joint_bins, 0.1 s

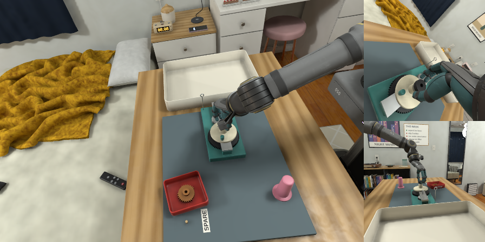R joints -40 51 -36 75 -11 57 91, 582 51 111, 0 0 -100, 36 -93 0, 35, tips 13 16 105, 20 63 105, 5 63 105. Torso joints 544. Base. Camera 669 484 634, 6 -66 -75, -99 7 -14

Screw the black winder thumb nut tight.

138 115 138 146 120 97 95 119 128 128 128 128 128 128 128 128 128 128 128 128 128
